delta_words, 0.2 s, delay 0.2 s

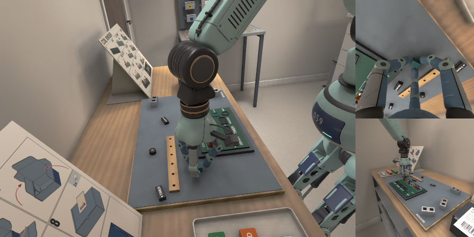R 15 382 399, 0 100 0, -96 0 -27, 26, tips 0 -20 147, 19 11 147, -18 10 147. Base. Camera 417, -5 52 85, 100 9 0

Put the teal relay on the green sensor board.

R down 5 tipaway 0 close 26t500516495i483490493m518491493 B500500500
